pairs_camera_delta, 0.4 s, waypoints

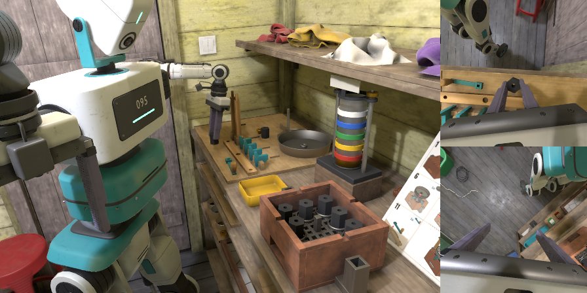R -212 133 403, 7 91 40, 61 -36 71, 128. L -25 -48 1324, -11 94 31, -45 -33 83, 33. Base. Camera 1403, -7 -92 -40

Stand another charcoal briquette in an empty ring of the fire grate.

R: position x=+0 y=+0 z=+0 rotation rx=+0.0 ry=+0.0 rz=+0.0 | L: position x=+27 y=+25 z=-143 rotation rx=-1.1 ry=-5.6 rz=-2.2 grip=-11 | base forward=+0 left=+0 turn_left=+0.0
